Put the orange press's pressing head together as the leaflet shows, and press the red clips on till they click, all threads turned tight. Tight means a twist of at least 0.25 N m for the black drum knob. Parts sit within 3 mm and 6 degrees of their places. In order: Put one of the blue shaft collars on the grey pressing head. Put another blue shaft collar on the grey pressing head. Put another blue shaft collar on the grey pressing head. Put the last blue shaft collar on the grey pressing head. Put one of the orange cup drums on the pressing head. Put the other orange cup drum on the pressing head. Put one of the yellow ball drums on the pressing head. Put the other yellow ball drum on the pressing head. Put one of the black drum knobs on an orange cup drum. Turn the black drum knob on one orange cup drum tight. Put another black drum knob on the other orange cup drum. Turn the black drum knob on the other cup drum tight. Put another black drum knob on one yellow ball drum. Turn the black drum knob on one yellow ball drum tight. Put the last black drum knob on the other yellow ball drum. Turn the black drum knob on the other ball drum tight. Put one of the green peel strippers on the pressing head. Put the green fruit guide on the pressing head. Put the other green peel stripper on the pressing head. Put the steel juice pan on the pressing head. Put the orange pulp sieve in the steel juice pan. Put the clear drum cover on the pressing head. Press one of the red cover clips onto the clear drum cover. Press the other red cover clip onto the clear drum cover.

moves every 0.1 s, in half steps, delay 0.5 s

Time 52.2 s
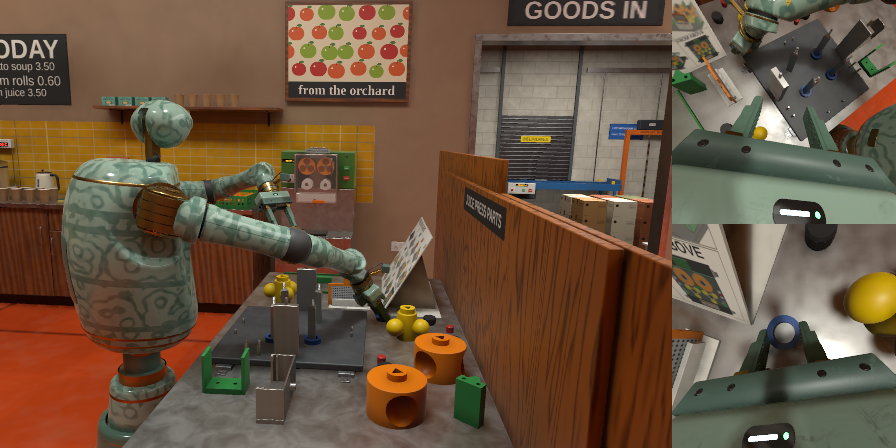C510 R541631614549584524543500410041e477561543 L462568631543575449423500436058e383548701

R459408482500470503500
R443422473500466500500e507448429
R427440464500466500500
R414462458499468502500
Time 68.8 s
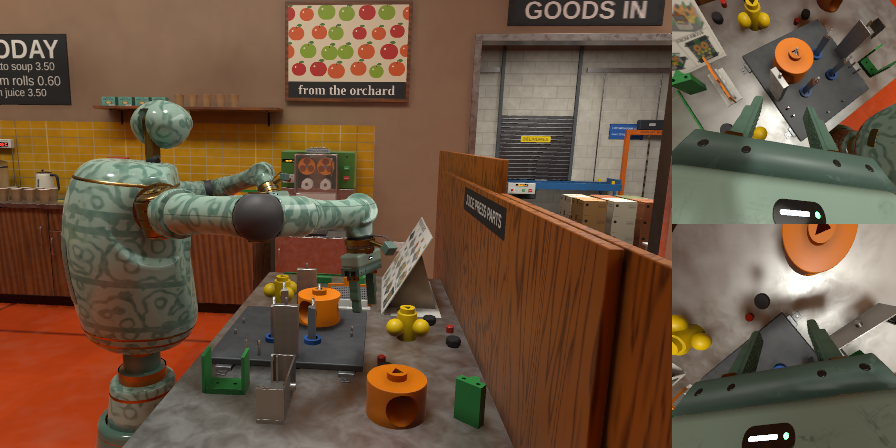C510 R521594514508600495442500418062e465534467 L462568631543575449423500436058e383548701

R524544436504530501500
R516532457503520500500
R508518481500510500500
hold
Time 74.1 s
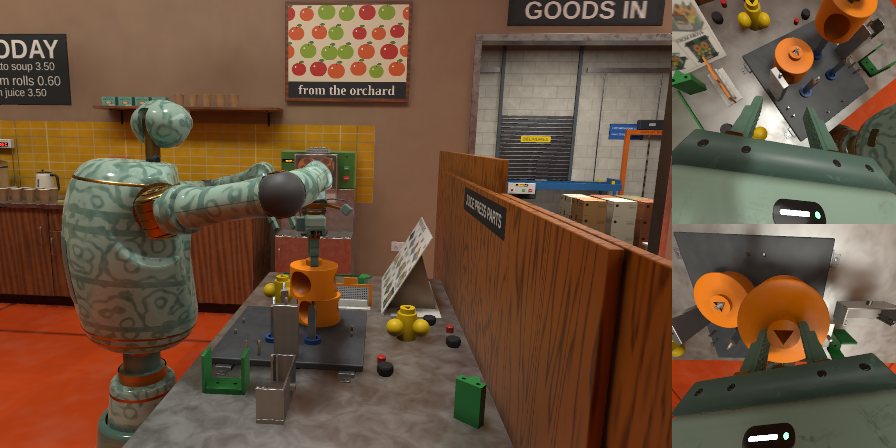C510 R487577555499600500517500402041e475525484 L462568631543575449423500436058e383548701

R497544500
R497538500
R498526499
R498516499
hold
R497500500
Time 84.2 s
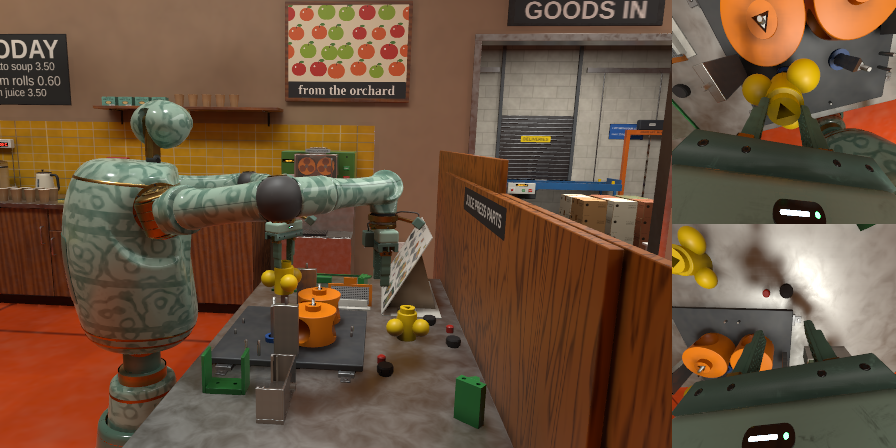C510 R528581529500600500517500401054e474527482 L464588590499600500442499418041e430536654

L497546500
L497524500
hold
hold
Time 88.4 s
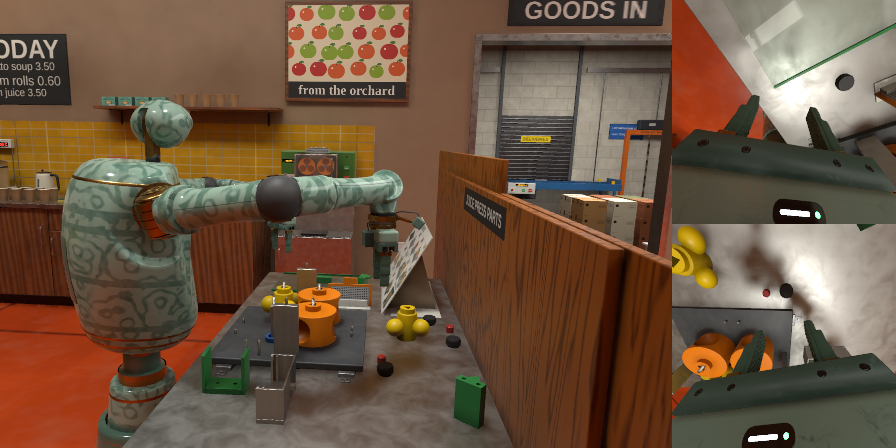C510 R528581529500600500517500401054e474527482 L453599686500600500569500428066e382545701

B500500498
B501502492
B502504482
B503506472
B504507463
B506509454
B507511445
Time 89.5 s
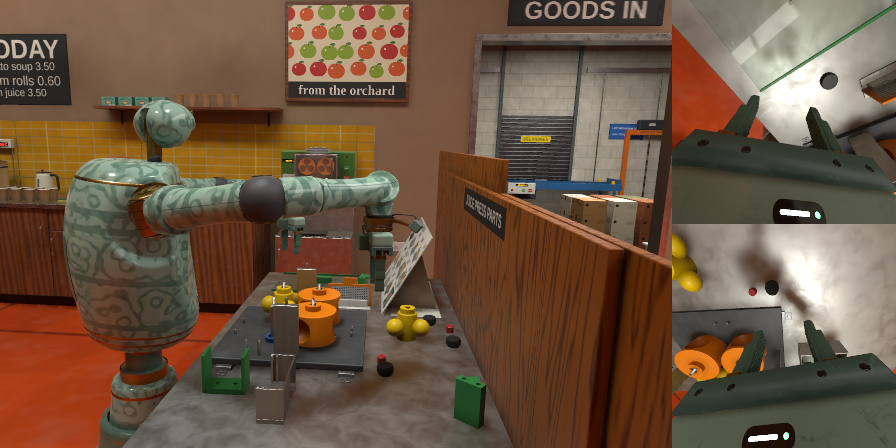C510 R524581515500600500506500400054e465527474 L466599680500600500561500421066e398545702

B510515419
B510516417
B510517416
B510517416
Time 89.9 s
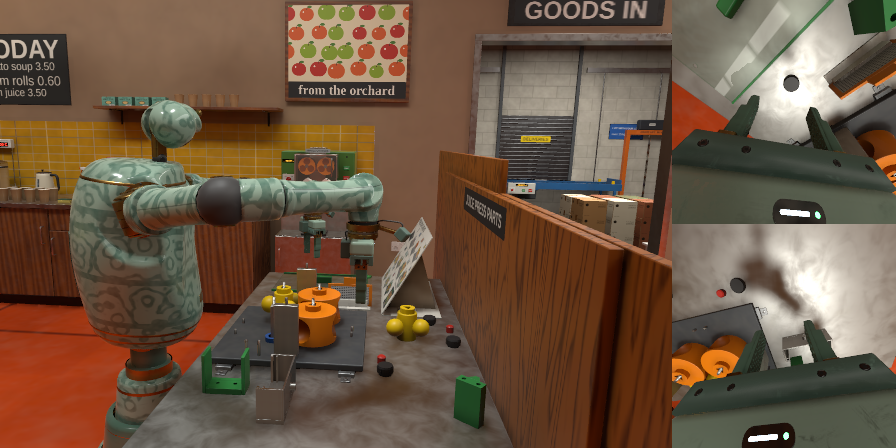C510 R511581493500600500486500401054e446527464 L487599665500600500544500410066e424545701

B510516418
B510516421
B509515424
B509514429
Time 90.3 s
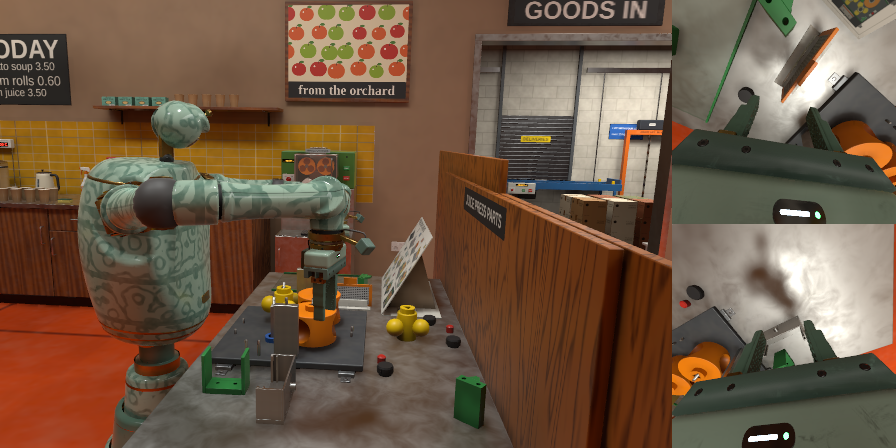C510 R491581469500600500463501407054e420527456 L509599642500600500522500402066e456545691

B508513436
B507512443
B506510450
B505508458
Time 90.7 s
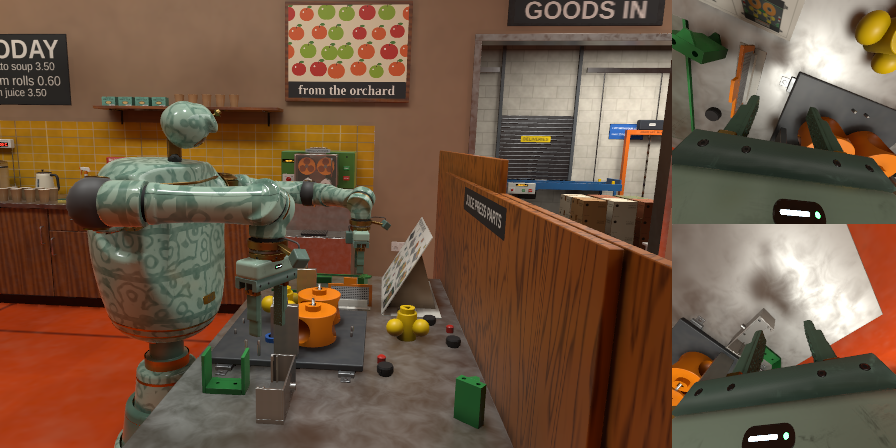C510 R466581451500600500442501418054e394527455 L524599615500600500498500400066e484545675

B504506467
B502505476
B501503487
hold
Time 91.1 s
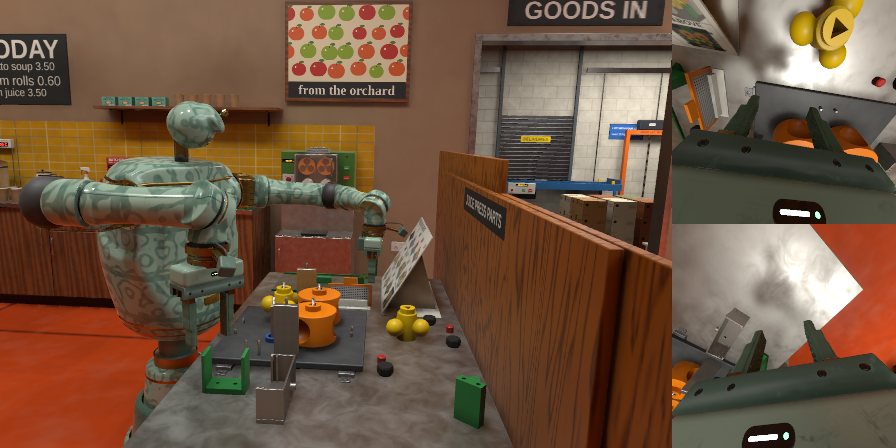C510 R446581441501600500429501429054e375527458 L531599593500600500481500402066e502545660

hold
hold
hold
hold
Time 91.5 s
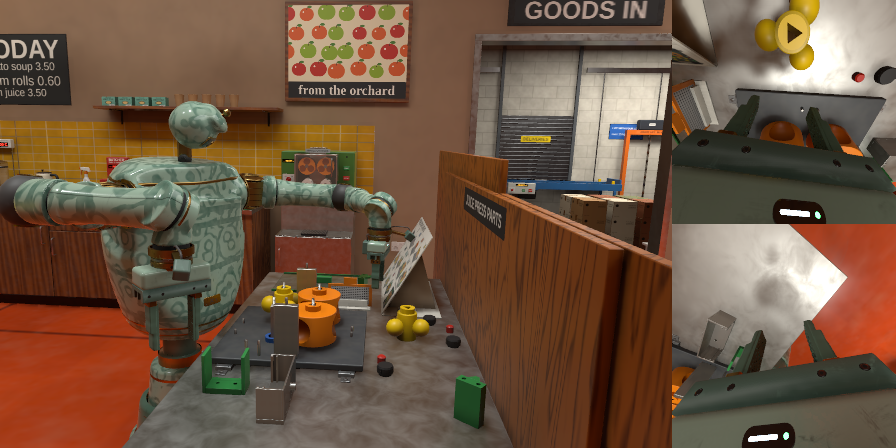C510 R436581438501600500424501435054e367527460 L532599584500600501474500404066e509545652

L524508498
L551518495
L576526491
L587530489
L575526492
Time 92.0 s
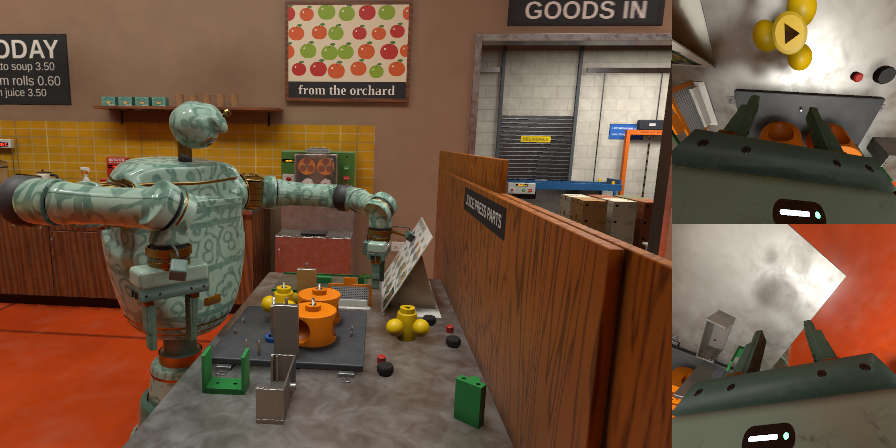C510 R436581438500600500424500435054e367527460 L532599584500600500474500404066e509545652

L554516494
L528506498498500496500
hold
hold
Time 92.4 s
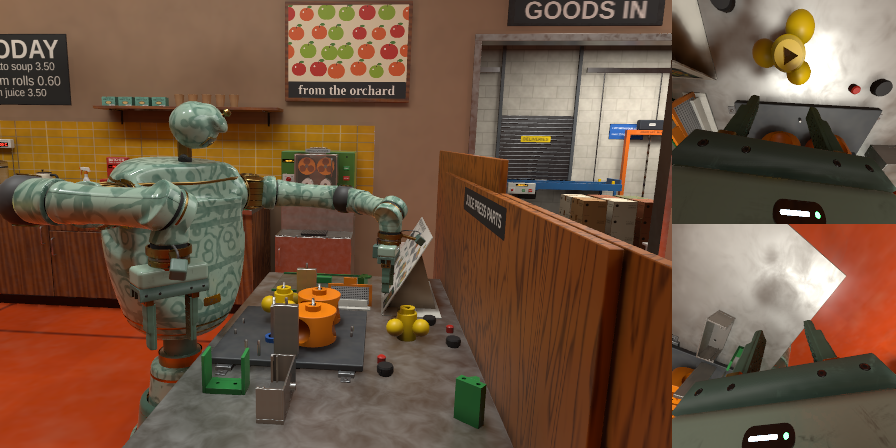C510 R436581438500600500424500435054e367527460 L544603582499600500474500403066e510547644

hold
hold
L501526496
L501552496
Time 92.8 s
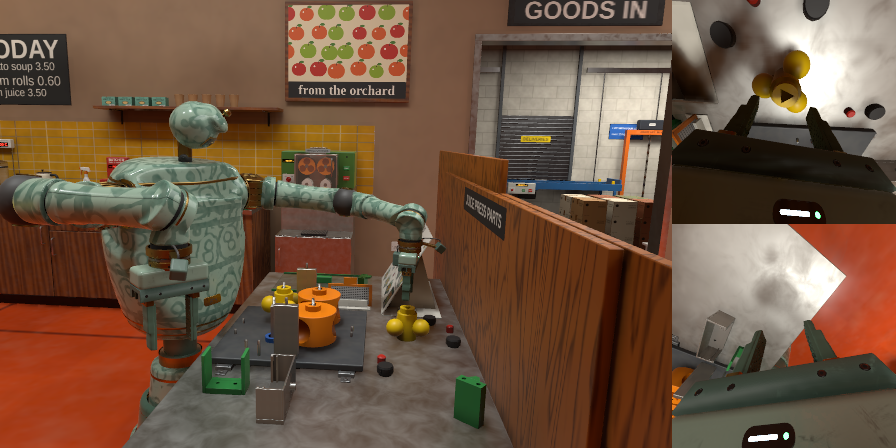C510 R436581438500600500424500435054e367527460 L554606581500600500474500403066e510548639

L500558497
L500546500
L497526500
L497508500
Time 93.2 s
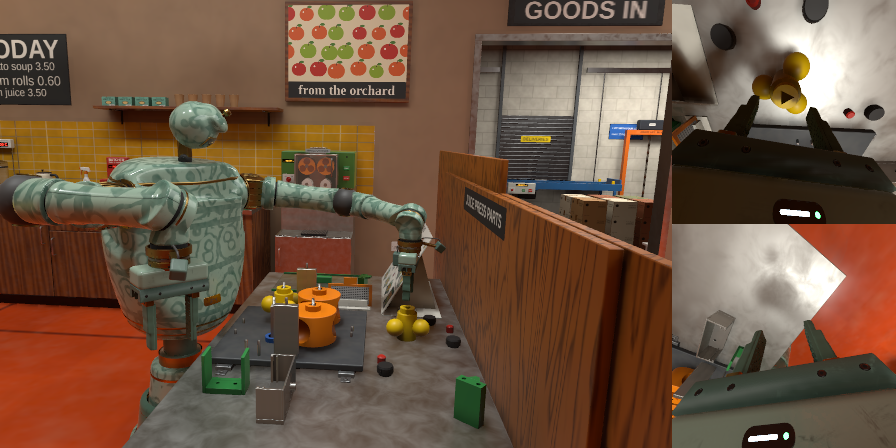C510 R436581438500600500424500435054e367527460 L554607581500600500474500403066e510549639

L500498500
L500498500500500500460
L500498500500500500460
L500498500500500500460
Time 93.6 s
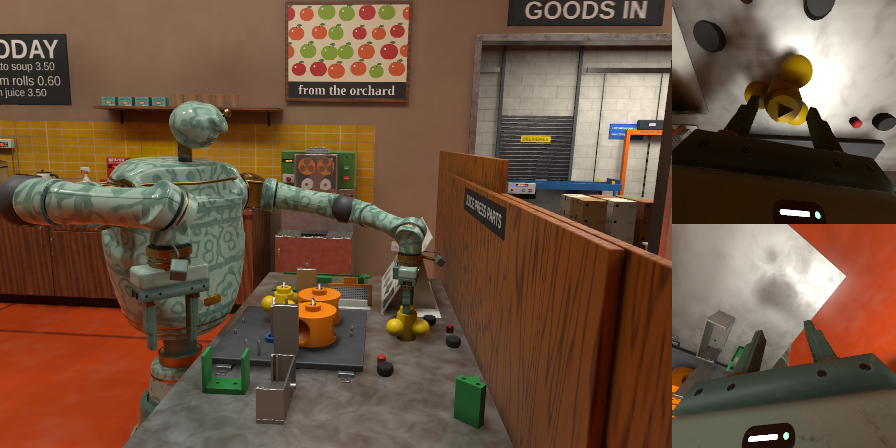C510 R436581438500600500424500435054e367527460 L554618580500600500474500403066e509554637

L499500502500500500490
L499500502500500500490
L500500500500500500490
hold
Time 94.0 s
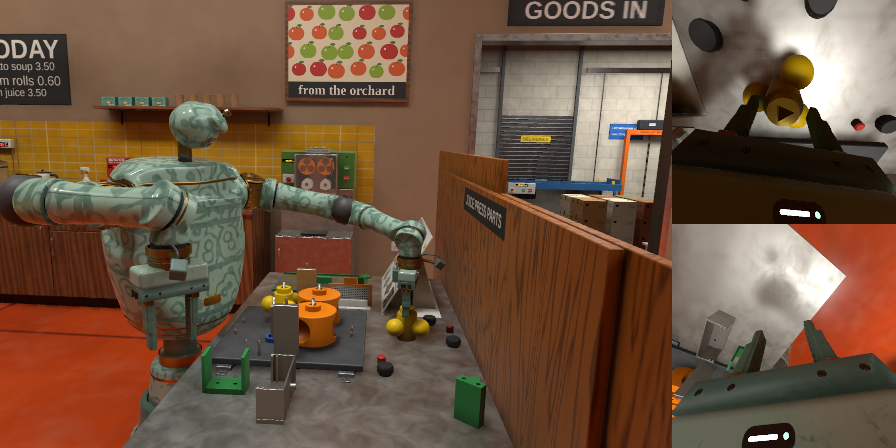C510 R436581438500600500424500435054e367527460 L554618580500600500474500403044e509554637

hold
hold
hold
hold
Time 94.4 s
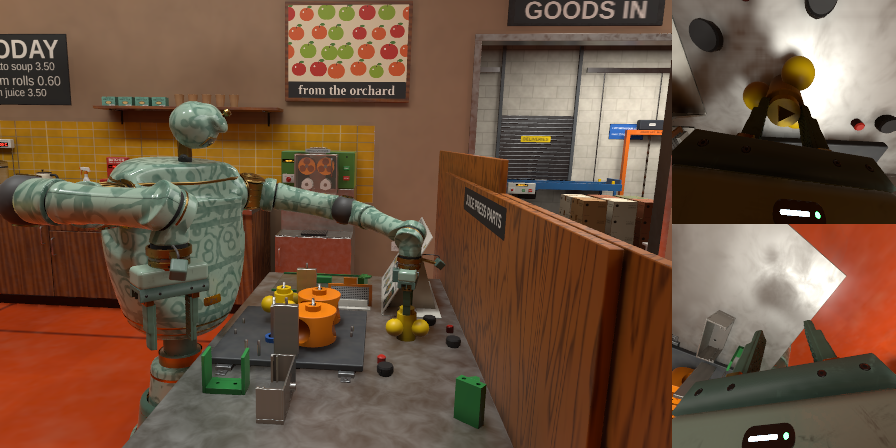C510 R436581438500600500424500435054e367527460 L554618580500600499474499403041e509554637

L496474499500502500500
L492446497500504500500
L482418494500508500500
L470402493500512500500
L464394491500514500500
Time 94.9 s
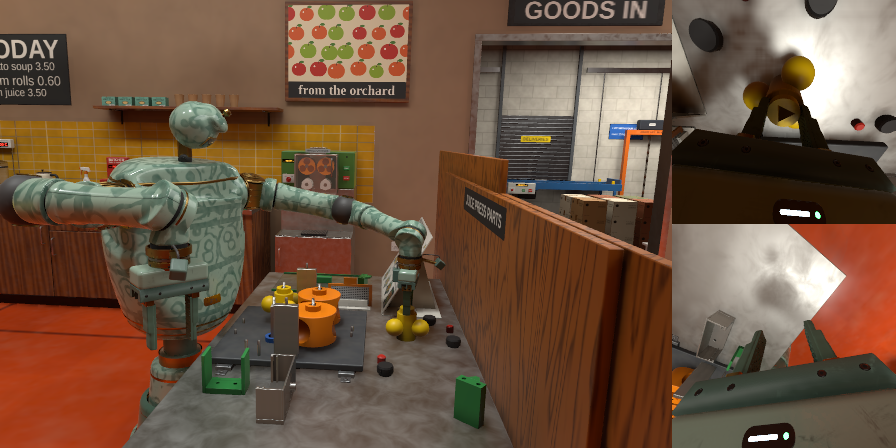C510 R436581438500600500424500435054e367527460 L554618580500600500474500403041e509554637

L461396489500514500500
L452402488500514500500
L440410484499516502500
L425424480499518502500
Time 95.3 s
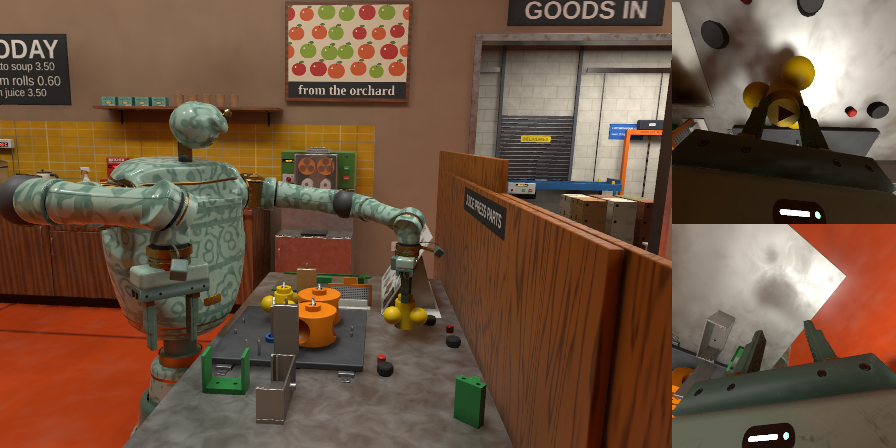C510 R436581438500600500424500435054e367527460 L550603579500600500468500405041e510546640

L415438478499518502500
L404458475502518501500
L398476473502516501500
L395488471499516502500
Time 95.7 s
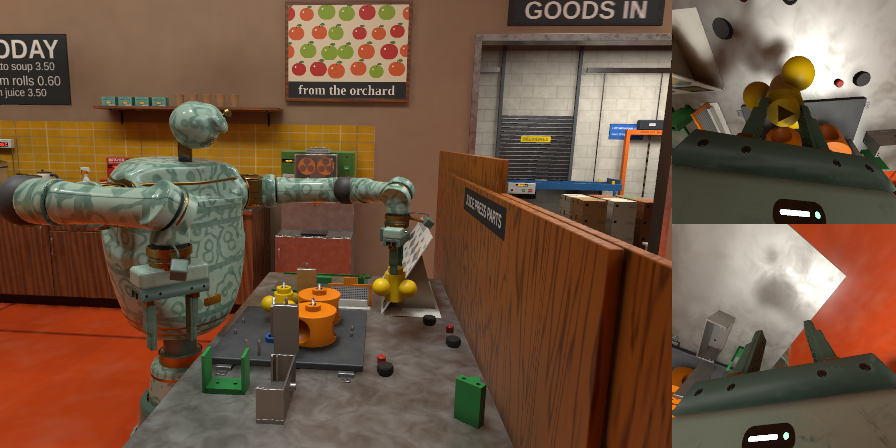C510 R436581438500600500424500435054e367527460 L540584577501600500458500409041e510536642

L392496471499516502500
L392498471500516503500
L392498471500514503500
L392498471499514502500
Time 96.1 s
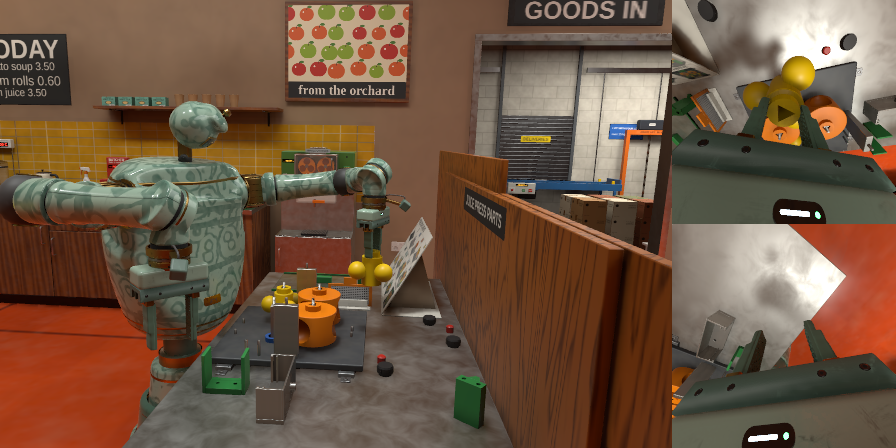C510 R436581438500600500424500435054e367527460 L521575572501600500447501415041e510531642

L392498471500516500500e498512444
L392498471500516500500
L392498471500516500500
L394498473499514502500
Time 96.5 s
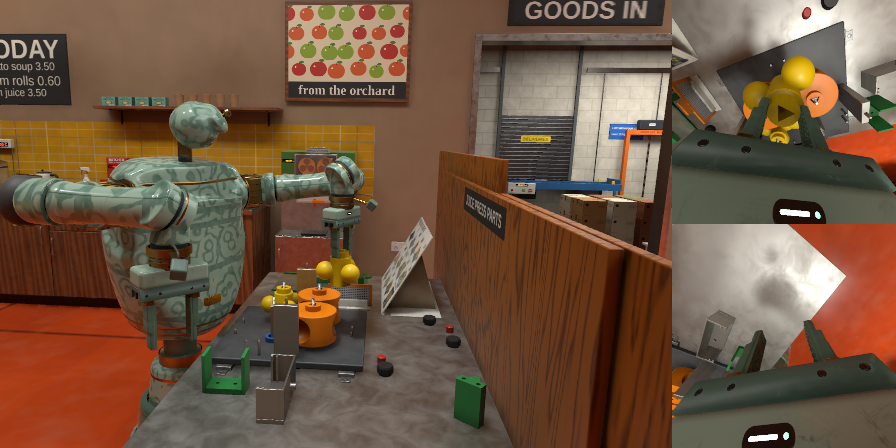C510 R436581438500600500424500435054e367527460 L500574566500600500438500421041e510532636

L400498474500514503500
L425506480502512501500
L454512489500508500500
L480510498499504502500
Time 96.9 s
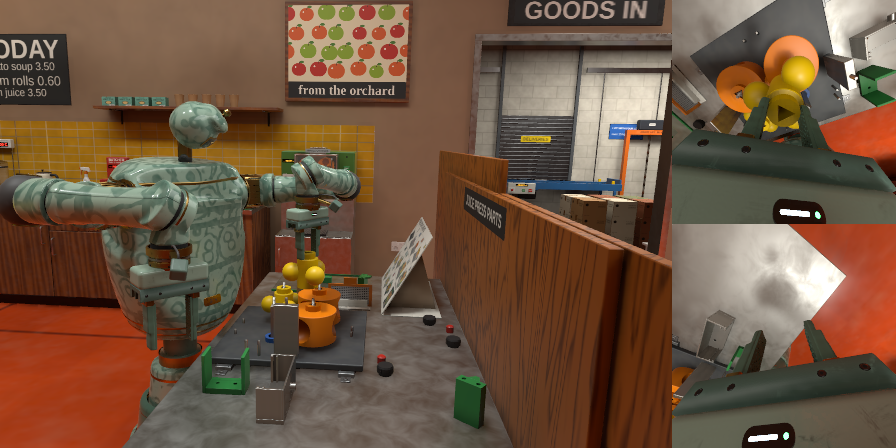C510 R436581438500600500424500435054e367527460 L478574560501600500430501429041e509534623

L493502500
hold
hold
hold
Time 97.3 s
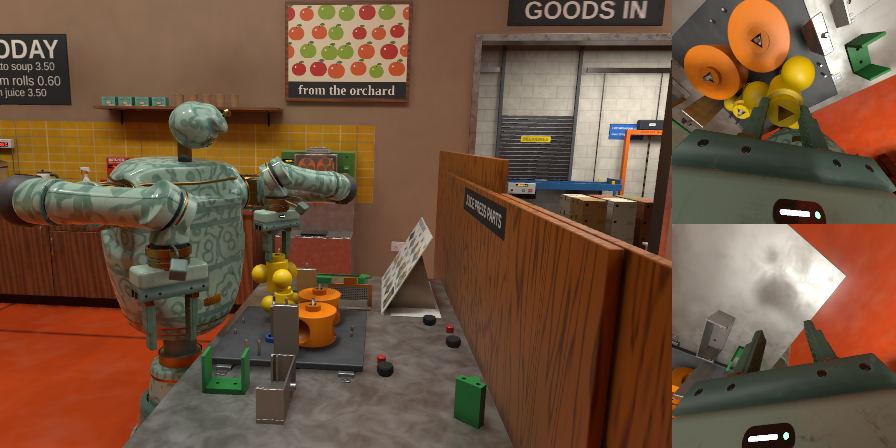C510 R436581438500600500424500435054e367527460 L462576556501600500424501435041e506535611

hold
hold
hold
L501518508500498500500
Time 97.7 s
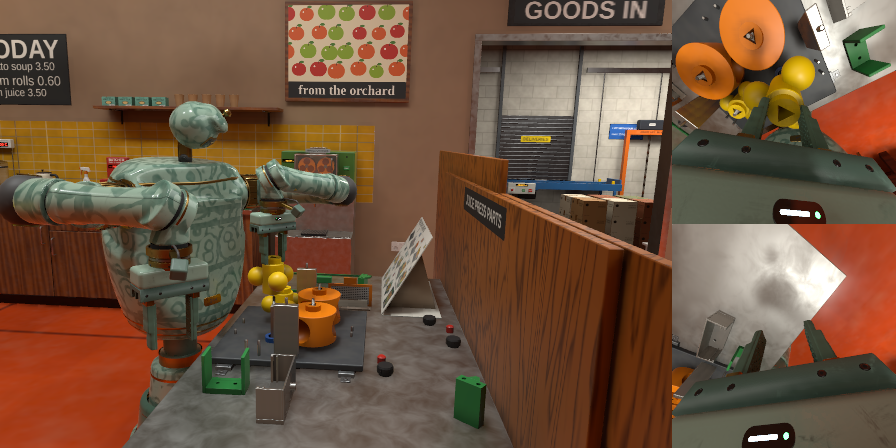C510 R436581438500600500424500435054e367527460 L461577556500600500423500436041e506536611

L502538514498496499500
L502546511500496500500
L501540506500498500500
L499530502
L499520502
L499512502
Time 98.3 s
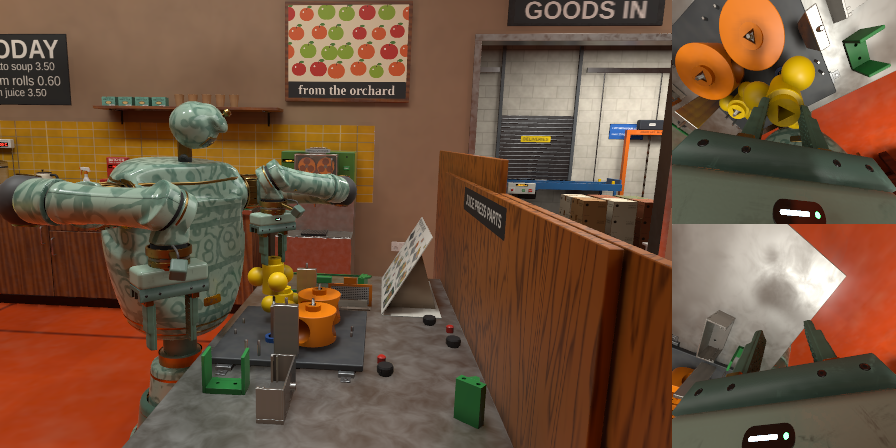C510 R436581438500600500424500435054e367527460 L461579556500600500424500435041e507539612

hold
hold
hold
L499520502
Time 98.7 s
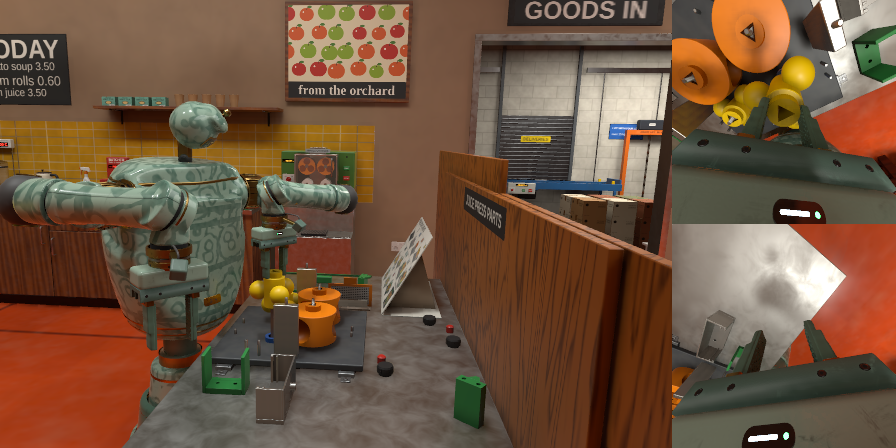C510 R436581438500600500424500435054e367527460 L462587557500600499425499434041e507543613

L500546503
L500566503
L500572503
L500564503e493544503
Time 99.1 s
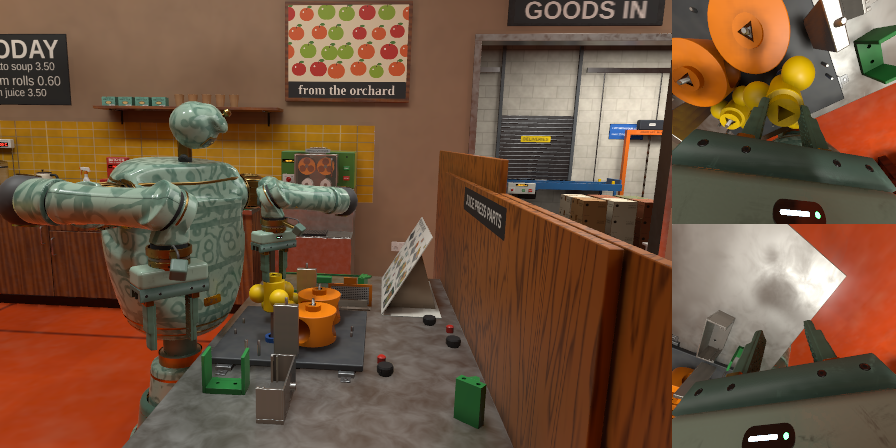C510 R436581438500600500424500435054e367527460 L462589557500600499425500434041e507544613

L500548503
L500526503
hold
hold
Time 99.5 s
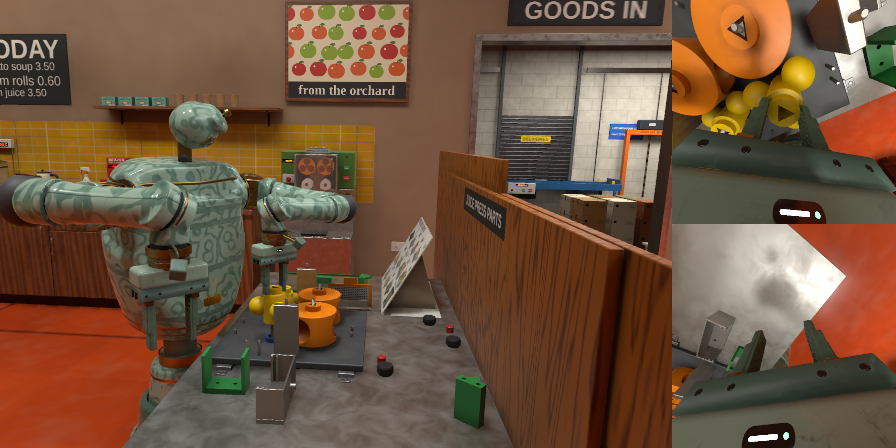C510 R436581438500600500424500435054e367527460 L462601557500600499425499434041e506551615

hold
L500502503501500498513
hold
hold
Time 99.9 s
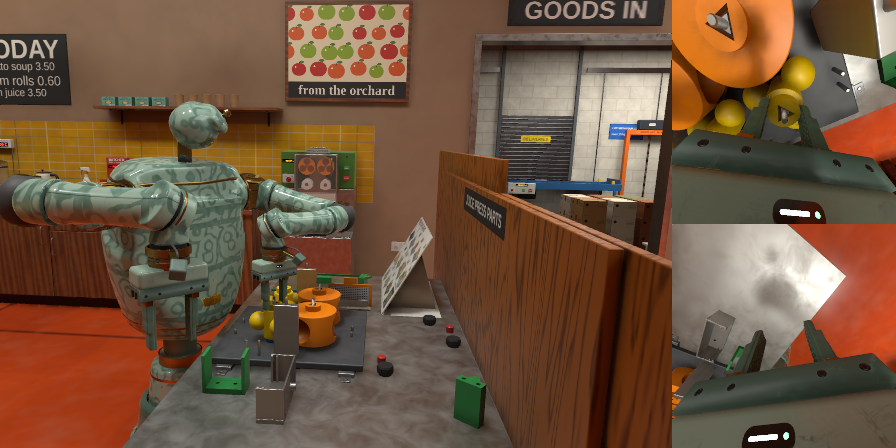C510 R436581438501600500424500435054e367527460 L462607557500600499425499434041e506556615

hold
L498488499
L495462496
L500436493500496500500
L510422490498490499500
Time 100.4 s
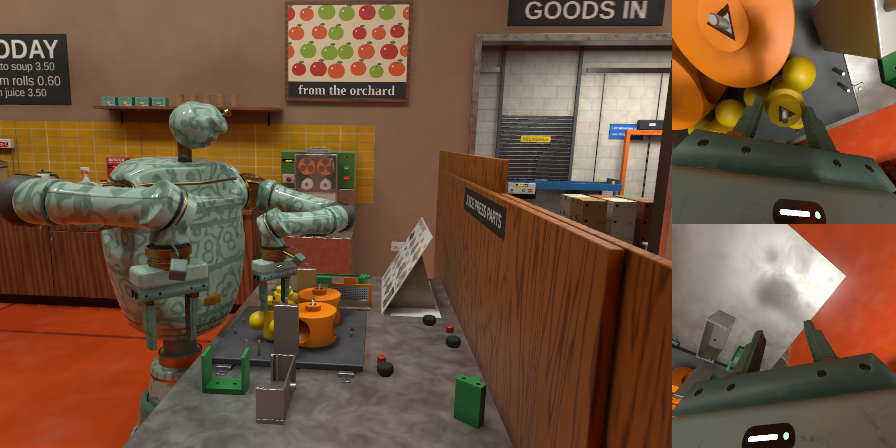C510 R436581438500600500424500435054e367527460 L462607557500600499425499433054e506556615

L539436501498486499500
L575464520500484497500
L600486536498482496503
L607496543495480496500
L607498543496478495500
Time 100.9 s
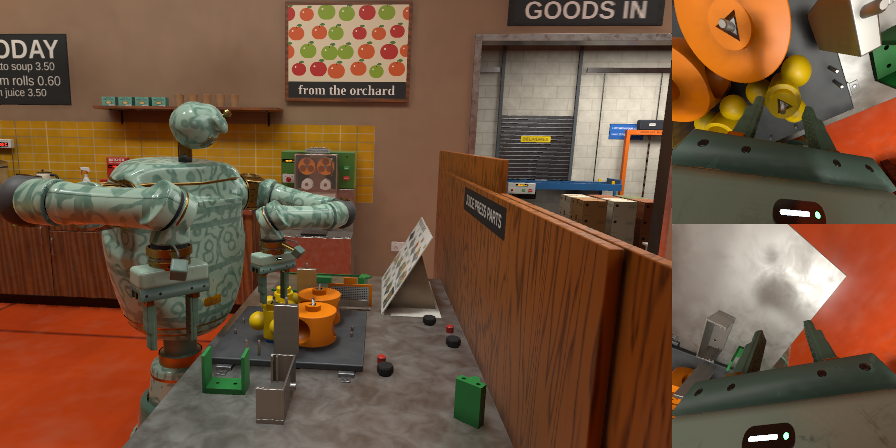C510 R436581438500600500424500435054e367527460 L462598556500600499427499432054e506549613

L606498542496474495500
L606500542497470493500
L607502543497468493500
L606502545497468493503
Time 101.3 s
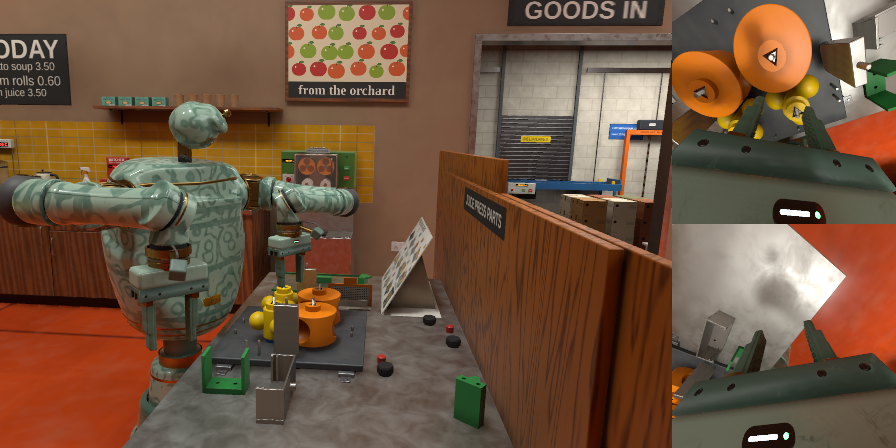C510 R436581438500600500424500435054e367527460 L478592560503600497435500424057e510545628

L606500545499468492500
L606500545499466492500
L606502545497466490500
L606504545500466490500
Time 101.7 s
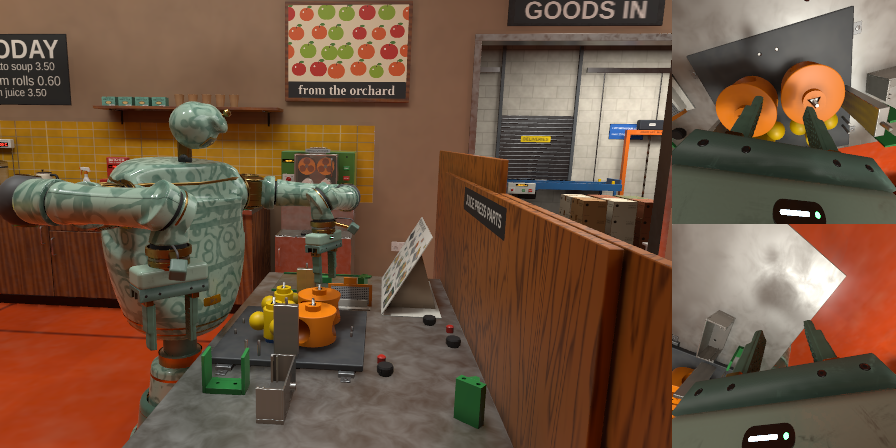C510 R436581438501600500424500435054e367527460 L501592569507600496452499412057e510543644

L605506546500466490500
L602514547500464490503
L601526548500462490500
L595538549501458488500
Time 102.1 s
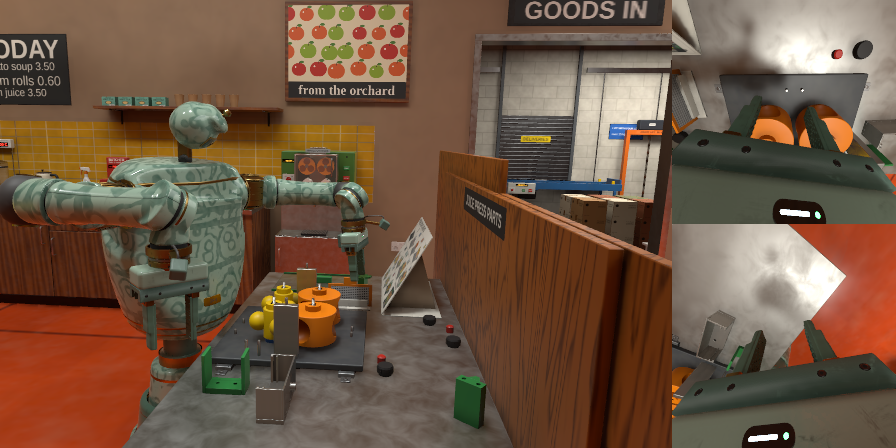C510 R436581438501600500424500435054e367527460 L523592578512599496474499403060e509543653

L590550550502456487500
L580560550504456488500
L574568551504454488500
L569574548504454488500
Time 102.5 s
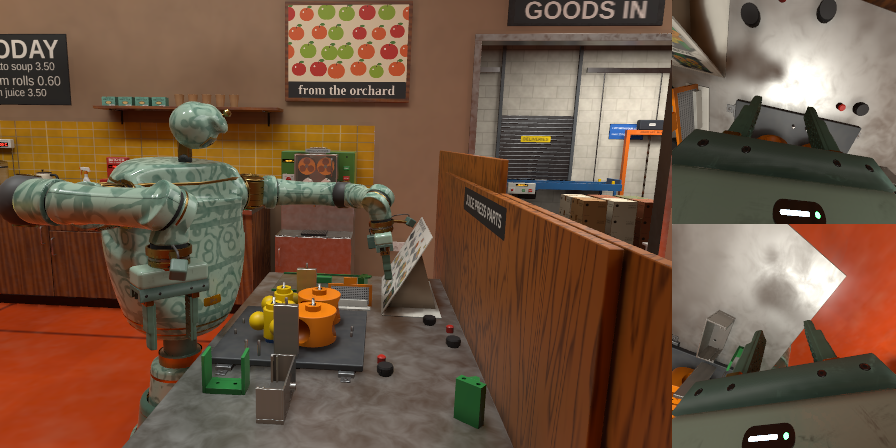C510 R436581438501600500424500435054e367527460 L545594588519598500500500400063e508544655

L566576545505454486500
L552568538505460489500
L531556522504470491500
L513538509502480494500
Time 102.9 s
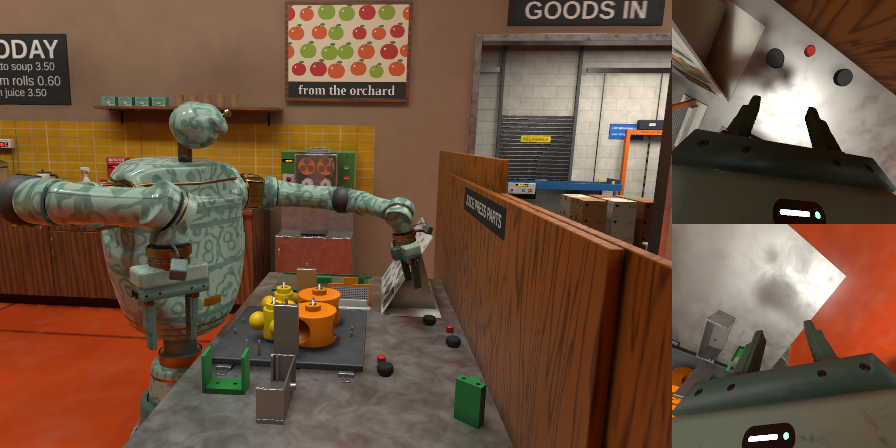C510 R436581438500600500424500435054e367527460 L564605599524597508532500405063e508550653

hold
L498502499501498498500
hold
hold
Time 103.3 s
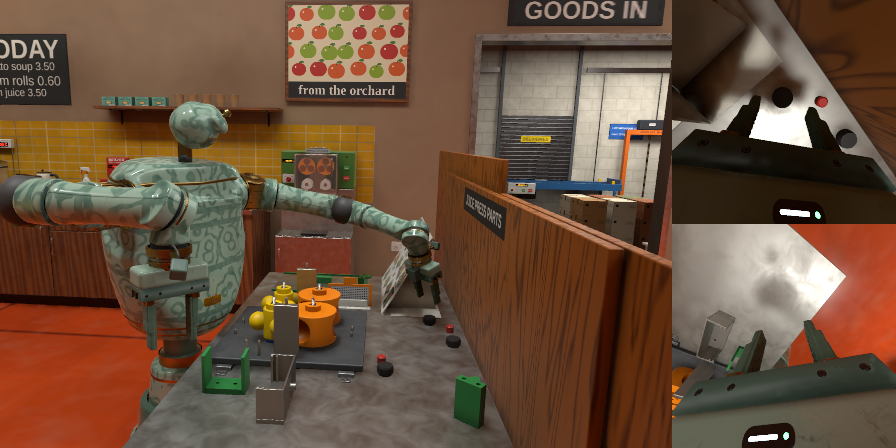C510 R436581438500600500424500435054e367527460 L576621608526595519559500419063e508557644

hold
L498500499
hold
L500500497
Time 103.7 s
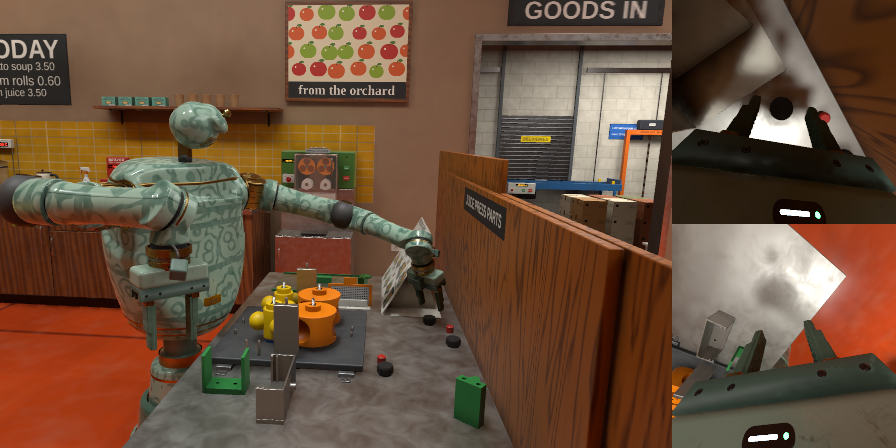C510 R436581438500600500424500435054e367527460 L577624609526594522564500423063e508558642

L501500498
hold
hold
hold
L496524499
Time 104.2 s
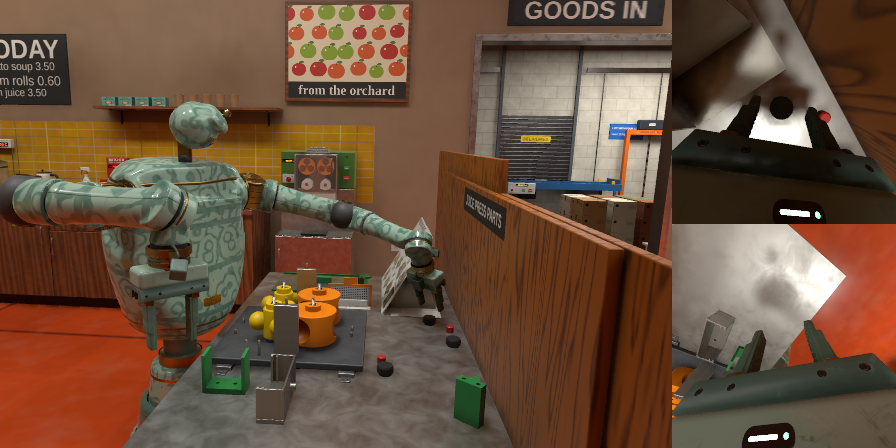C510 R436581438500600500424500435054e367527460 L577624609527594522564500423063e508558642

L494546498
L494552498
L498542499
L499526502
hold
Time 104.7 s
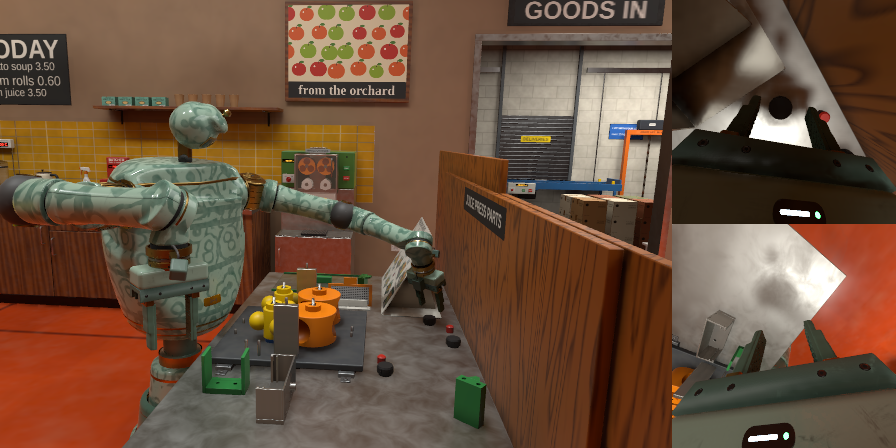C510 R436581438500600500424500435054e367527460 L577625608527594522564500423063e508559641

hold
L500498500500500500460
L500498500500500500460
L498500499500500500460
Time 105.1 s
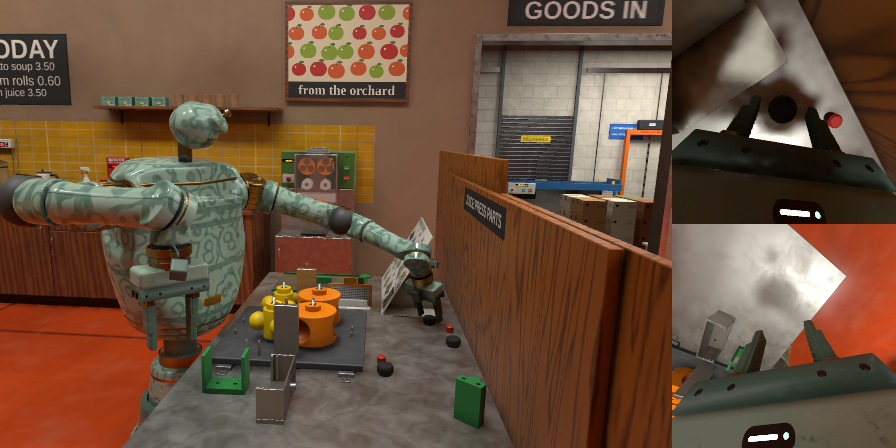C510 R436581438500600500424500435054e367527460 L577635608526594522564500423063e507564638

L497500500500500500490
L499500502500500500490
L499500502500500500490
hold
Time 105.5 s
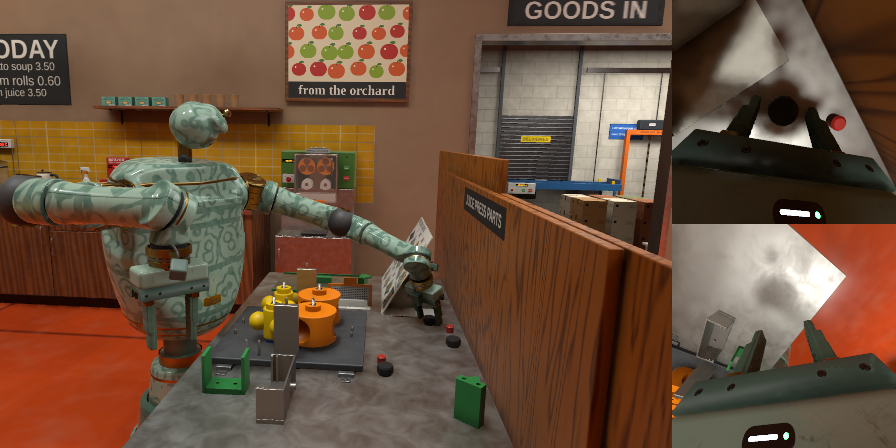C510 R436581438500600500424500435054e367527460 L577635608526594522564500423043e507564638

hold
hold
hold
L498472499500506500500
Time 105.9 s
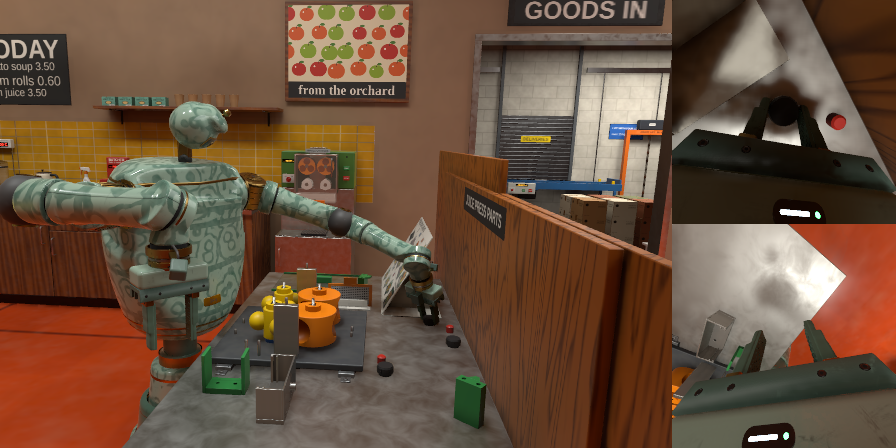C510 R436581438500600500424500435054e367527460 L577635608526594522564500423039e507564638

L494444498500516500500
L486424495499538502500
L476418492499556502500e502450576
L473416490499566502500
L471418489500568503500
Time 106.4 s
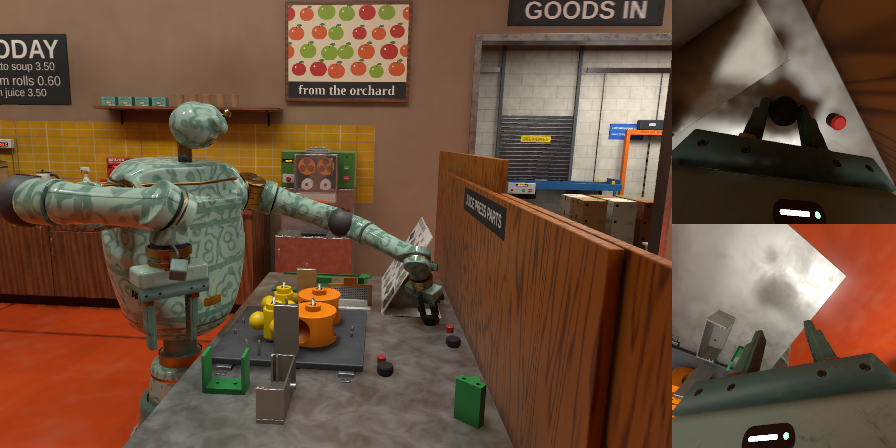C510 R436581438500600500424500435054e367527460 L576634608527594522563500422039e507563640

L468422487500568503500
L462428485499568502500
L453438483499568502500
L446448483499568502500
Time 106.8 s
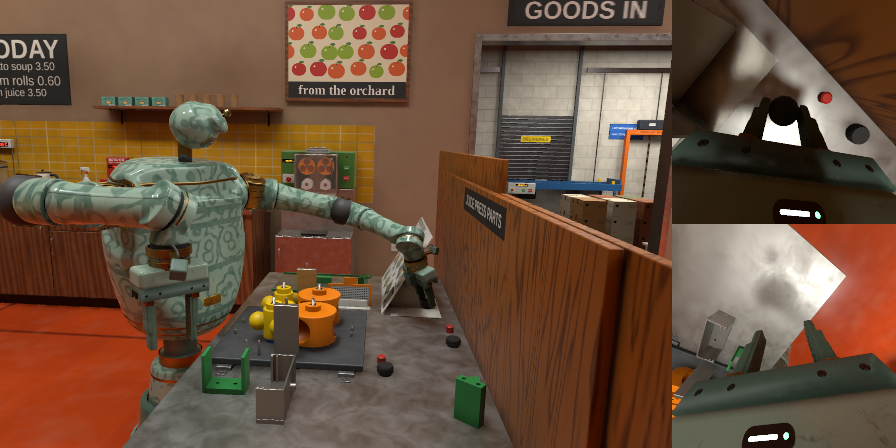C510 R436581438500600500424500435054e367527460 L572617606533594511532500405039e507553654

L439458483499568502500
L430468481499570502500
L421480480499568502500
L415488478499568502500
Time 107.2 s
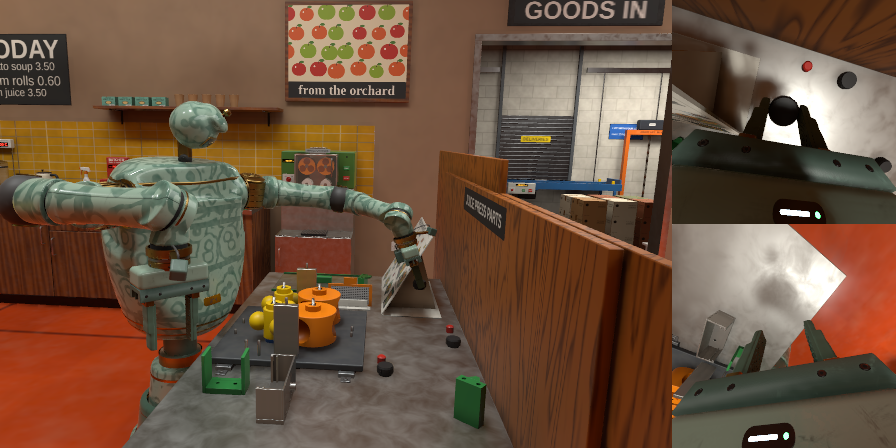C510 R436581438500600500424500435054e367527460 L564602604534594494483500401039e504547666

L410494477499570502500
L408496478499570502500
L406498479499568502500
L405500481500568503500
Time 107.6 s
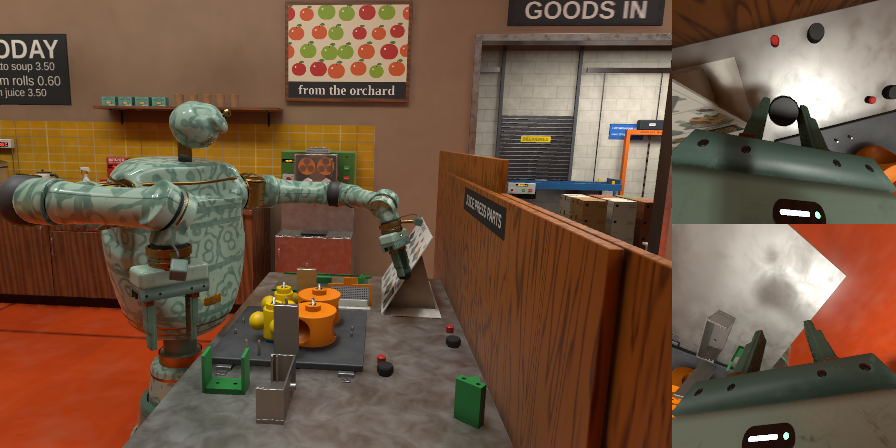C510 R436581438500600500424500435054e367527460 L550595600528594479439500421039e500544675

L405500481500568503500
L405500481499570502500
L405500481499570502500
L404498482499568502500
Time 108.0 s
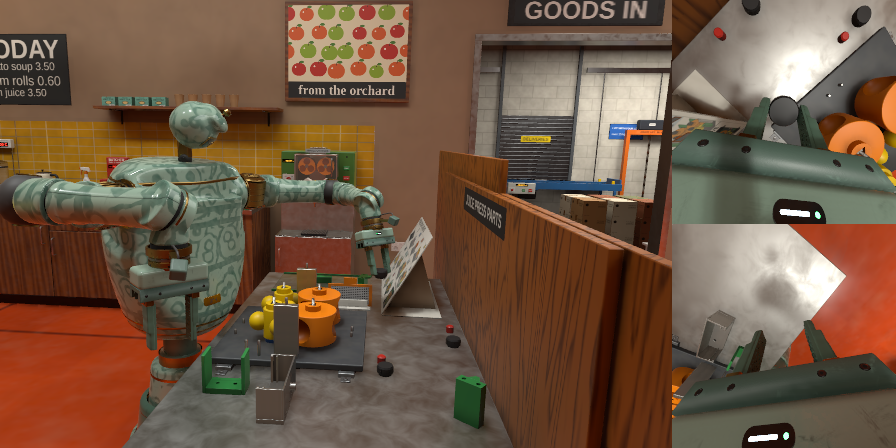C510 R436581438500600500424500435054e367527460 L531594595515594469408501460039e497544680

L406498484499568502500e511496481
L410498484499564502500e514494478
L429498488500552500500
L450500491500536500500
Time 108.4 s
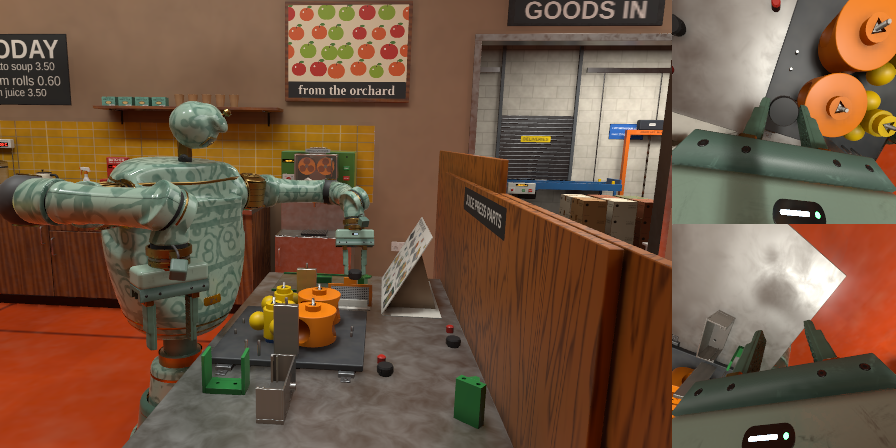C510 R436581438500600500424500435054e367527460 L511595592498594466400501508039e497544681

L474500496500520503500
hold
hold
hold
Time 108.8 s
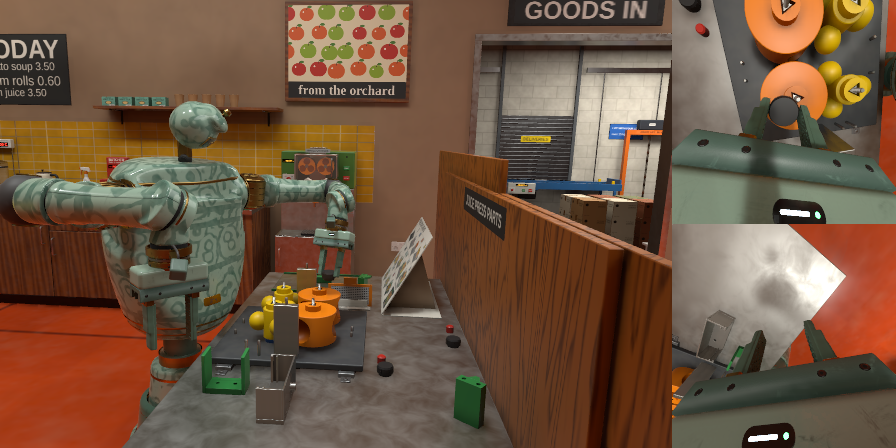C510 R436581438500600500424500435054e367526460 L493594589484594470414501550039e499543677

hold
hold
hold
hold
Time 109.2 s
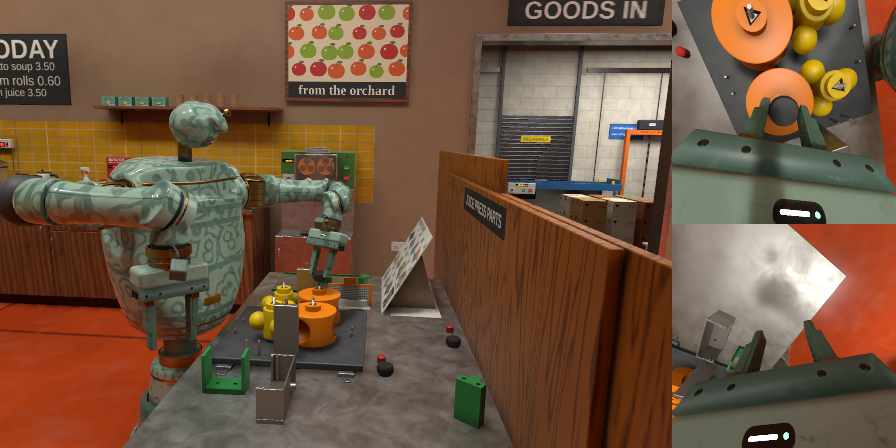C510 R436581438500600500424500435054e367527460 L490595588480594472418500558039e500543676

hold
L500498503
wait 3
L498510499
L497522498
L498522499
L500516500
